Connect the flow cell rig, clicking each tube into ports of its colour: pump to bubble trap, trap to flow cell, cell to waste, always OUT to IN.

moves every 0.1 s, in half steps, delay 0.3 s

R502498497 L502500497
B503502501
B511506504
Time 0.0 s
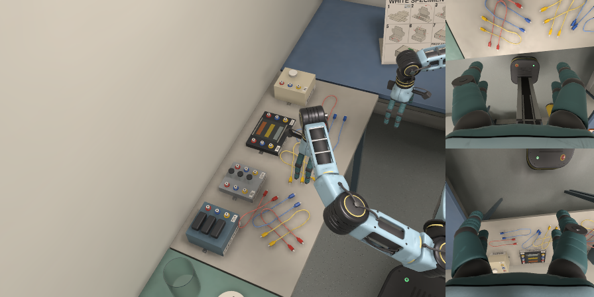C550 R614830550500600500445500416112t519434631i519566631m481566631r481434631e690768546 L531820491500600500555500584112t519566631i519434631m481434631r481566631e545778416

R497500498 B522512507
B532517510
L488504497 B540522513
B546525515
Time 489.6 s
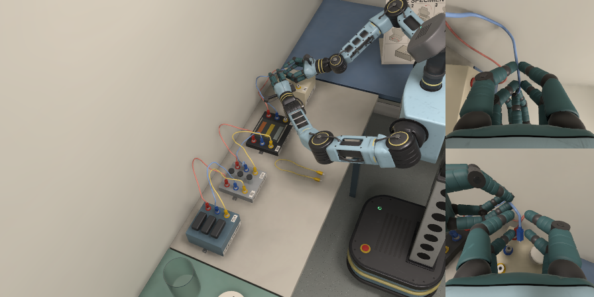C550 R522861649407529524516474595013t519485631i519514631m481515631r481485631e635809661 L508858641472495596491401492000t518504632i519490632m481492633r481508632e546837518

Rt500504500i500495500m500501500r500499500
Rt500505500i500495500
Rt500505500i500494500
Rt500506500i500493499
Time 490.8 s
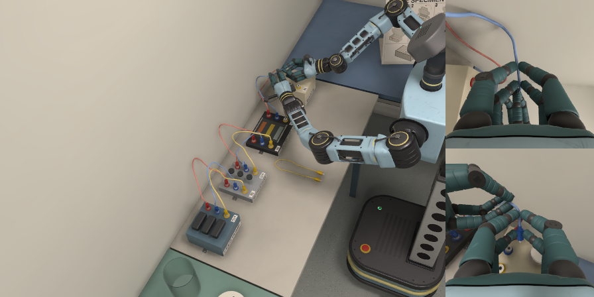C550 R522861648407529524516474595000t519493632i519508633m481511630r481490631e635809661 L508858641472495596491401492000t518504632i519490632m481492633r481508632e546837518

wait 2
Ri500454457
Lt500488494i500518491m500518491r500482491
Lt500498497i500509495m500508495r500492495
Lt500509498i500498498m500496498r500504498
Lt500512499i500493499m500492499r500508499
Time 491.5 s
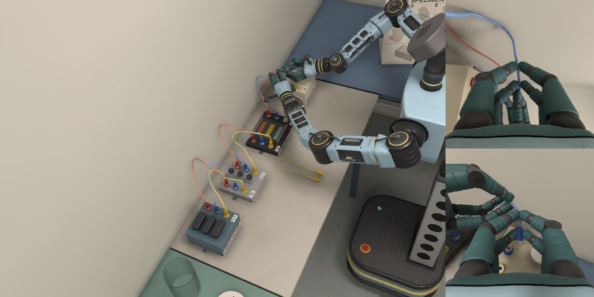C550 R522861649407529524516474595000t519494631i519506632m481511630r481490631e635809661 L508858641472495596491401492000t518504632i519490632m481492633r481508632e546837518

Lt500512500i500491500m500491499r500509499
Lt500506500
Lt500501500i500498500m500497500r500503500
Lr500500501
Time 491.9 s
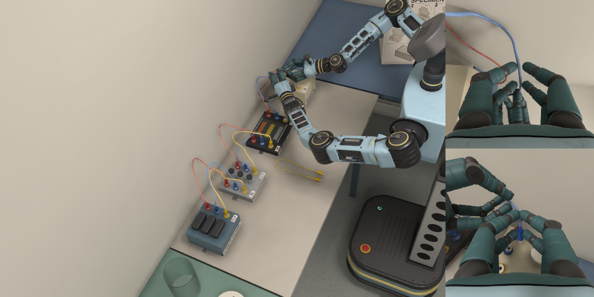C550 R522861649407529524516474595000t519494631i519506632m481511630r481490631e635809661 L507858641472495596491401492011t518514631i519487631m481487631r481513631e546837518

L505498489r500499500
L509498475m500501500
L517498451
L524494421e477524409
L532492394e475520382
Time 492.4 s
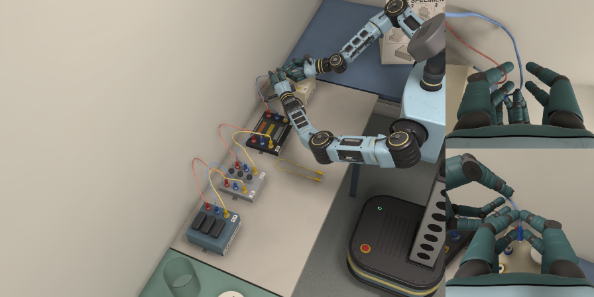C550 R522861649407529524516474595000t519494631i519506632m481511630r481490631e635809661 L508858641472495596491401492018t518517631i519483631m481483631r481517631e545837518

L536488376502500501500e477508369
L539486368498502503500e480490364
L538486366490504508500
L537482364480508516500t500504500i500496500m500496500r500505500
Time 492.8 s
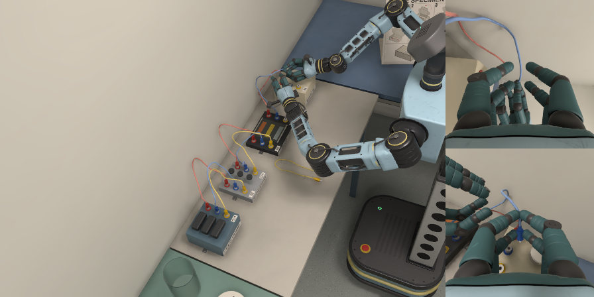C550 R522861649407529524516474595000t519494631i519506632m481511630r481490631e635809661 L510858632471496596491401493018t518517631i519483631m481483631r481516631e542840504

L537480364472514522500
L535478363463518528500
L535480363457522530500
L530484363455522530500
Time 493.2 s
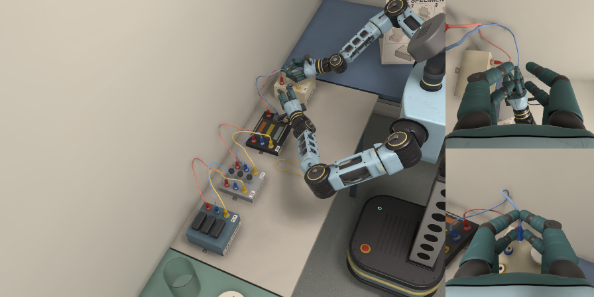C550 R522861648407529524516474595000t519494631i519506632m481511630r481490631e635809661 L516856608472500596495400498019t518518631i519482631m481483631r481517631e539836481

L528490364457524527500
R503500499498502503500 L520496368456524524500
R504500498496502507500 L516504375457526523500
R505502496494504513500 L513510380454528520500e562452426
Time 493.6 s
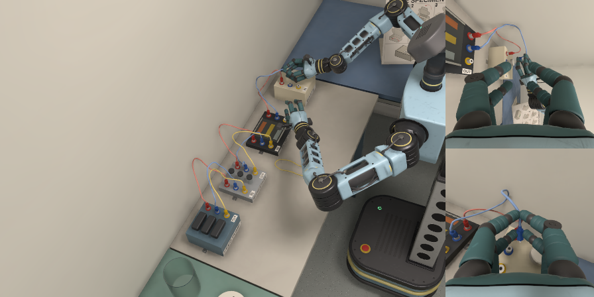C550 R522861648407529524516474595000t519494631i519506632m481511630r481490631e635809661 L521854588480516597510402518025t518521631i519479631m481480631r481521631e540819459

R506504494491506518500 L509518378449530520500e566488430
R509506494488510523500 L505526380439528521500e558514439
R509506494486510526500 L500530384433526524500e546518458
R509504494486510526500 L497532394426522526500
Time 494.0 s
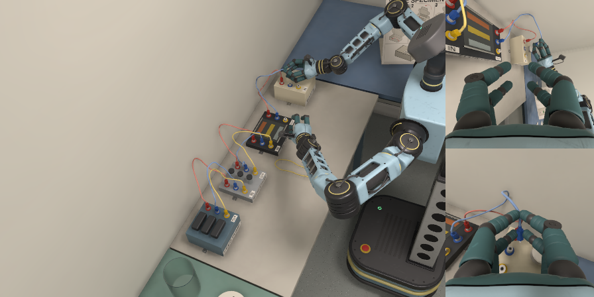C550 R522862648407526524518476595000t519494631i519506632m481511630r481490631e635810661 L525854563491539591530414540025t518521631i519479631m481480631r481521631e550806444

R508504495487508525500 L495530404424520530500
R508504495489508521500 L495530414422516533500
R506504494490506520500 L496530421424512534500
R506504494492506516500 L497530422424512534500
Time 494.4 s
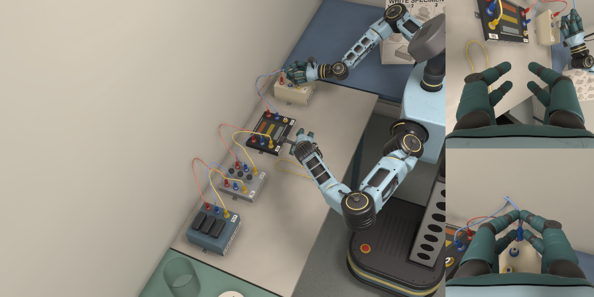C550 R523862647405517527525485596000t519494631i519506632m481511630r481490631e635816661 L526859546497564577546433558025t518521631i519479631m481479631r481521631e559808435

R506504494493506515500 L496532421424512534500
R506504494495504511500 L493538410429510526500
L492544398438504512500
R503502495 L489546391458490495500
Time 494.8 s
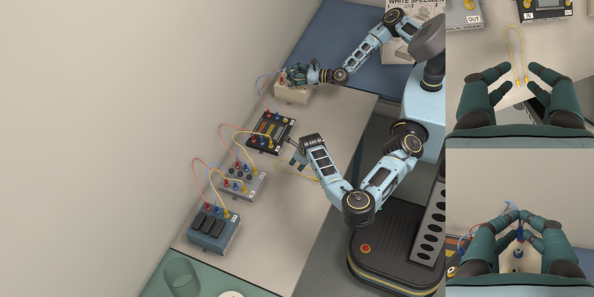C550 R524863646405506531531496595000t519494631i519506632m481511630r481490631e634821660 L526866529487591539563477574025t518521631i519479631m481479631r481521631e558806436

L487542394483474478500
L486534410499462471500
L489524431503462473500
L492514457500472481500
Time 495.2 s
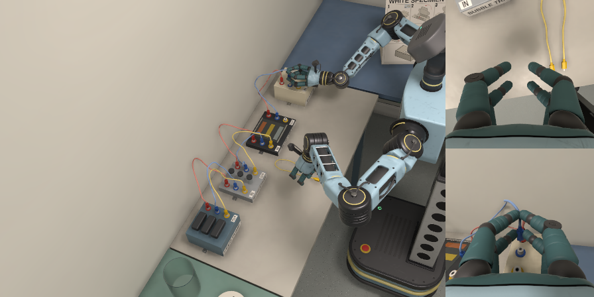C550 R524864646405502533533500595000t519494631i519506632m481511630r481490631e634823659 L524873513480598506566510574025t518521631i519479631m481479631r481521631e557806437

L497508479499484490500
L500502493
hold
hold
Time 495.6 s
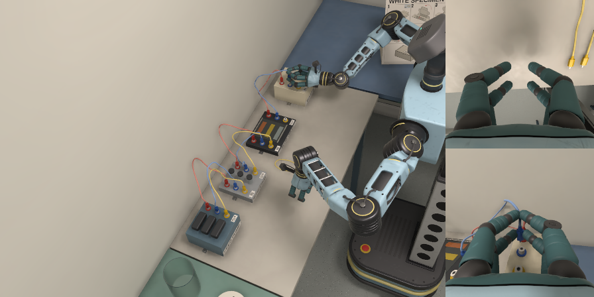C550 R524864645405502533533499595000t519494631i519506632m481511630r481490631e633823659 L523878500493600503553501585025t518521631i519479631m481479631r481521631e563810433

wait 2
R503498502 L502500501
L501500503
R503498502
hold
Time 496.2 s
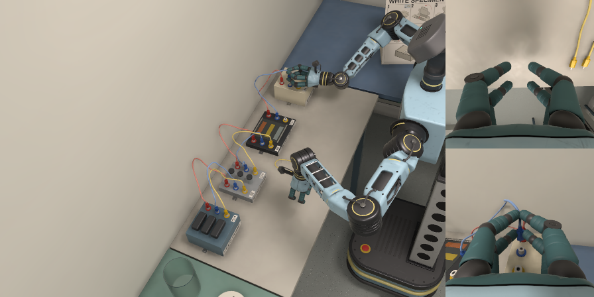C550 R524864645405502533533499595000t519494631i519506632m481511630r481490631e633823659 L522879499496600503549500587025t518521631i519479631m481479631r481521631e563810432

hold
R502508501
R502516501499502502500
R502522501
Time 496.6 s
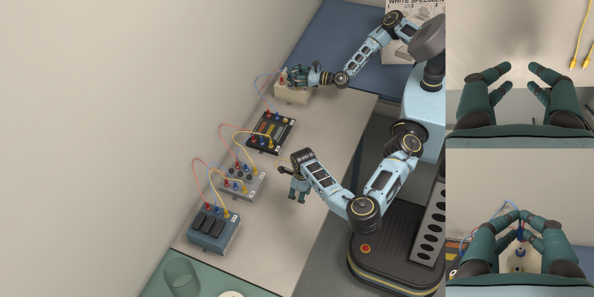C550 R524864646405502533533499595000t519494631i519506632m481511630r481490631e634823659 L522879499496600503549500587025t518521631i519479631m481479631r481521631e562810433

R502522501
R502518501
R503514499
R503510499
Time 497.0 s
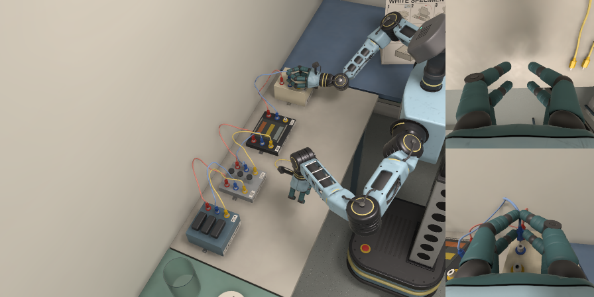C550 R524866646406502533533500594000t519494631i519506632m481511630r481490631e633824659 L522879499496600503549500587025t518521631i519479631m481479631r481521631e562810433

R504508500
R507508500
R510508499
R507510500
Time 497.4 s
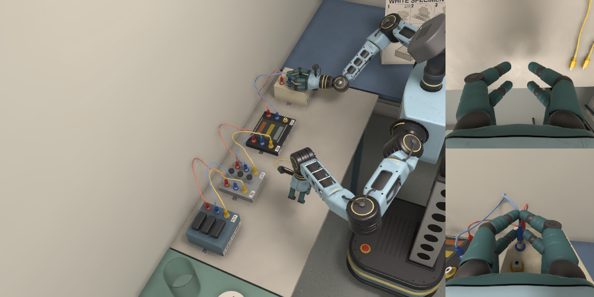C550 R524869646406501533533500594000t519494631i519506632m481511630r481490630e632825658 L522879499496600503549500587025t518521631i519479631m481479631r481521631e562810433

R506512502
R503518502
R503524502
R503528502
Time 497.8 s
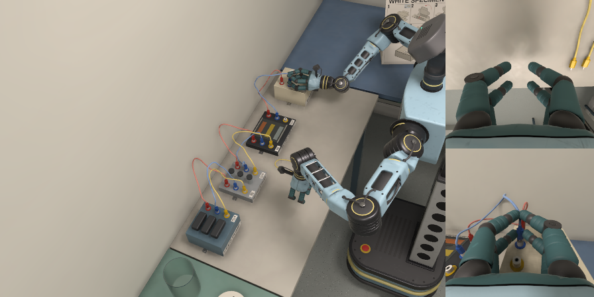C550 R525869646406501533533500594000t519494631i519506632m481511630r481490631e632826658 L522879499496600503549500587025t518521631i519479631m481479631r481521631e562810433

R503528502
R503522502
hold
hold
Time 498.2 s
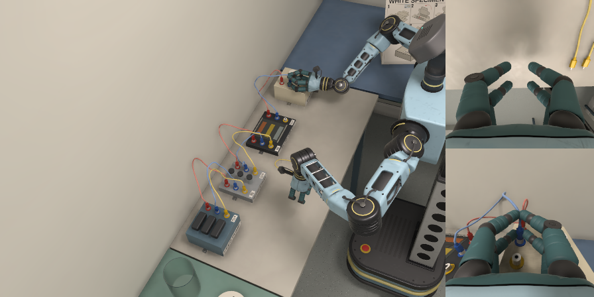C550 R525871646406500533533500594000t519494631i519506632m481511630r481490631e632827657 L522879499496600503549500587025t518521631i519479631m481479631r481521631e562810433

hold
R503510502
R503502502
R503496502
R503494502
L503498502
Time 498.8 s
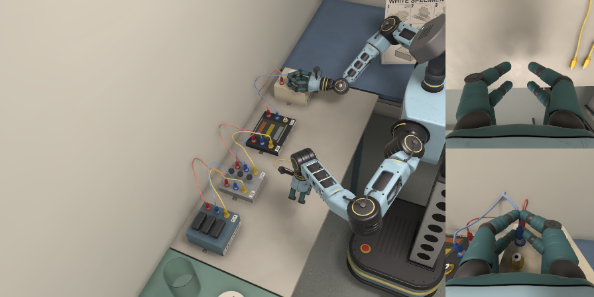C550 R525871646406500534534500594000t519494631i519506632m481511630r481490631e631827657 L522879499496600503549500587025t518521631i519479631m481479631r481521631e562810433

L504498500
hold
hold
hold
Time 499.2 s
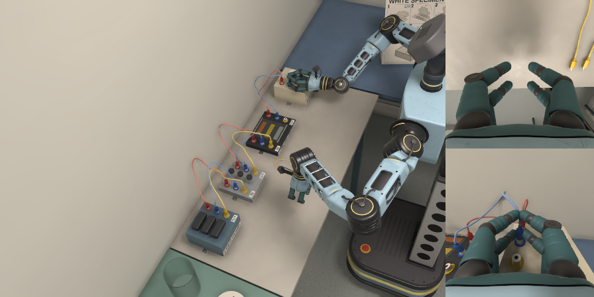C550 R525871646406502533533500594000t519494631i519506632m481511630r481490631e632827658 L522879499496600503549500587025t518521631i519479631m481479631r481521631e562810433

R502492501e496494500
R502490501e497492501
Re497492501
hold
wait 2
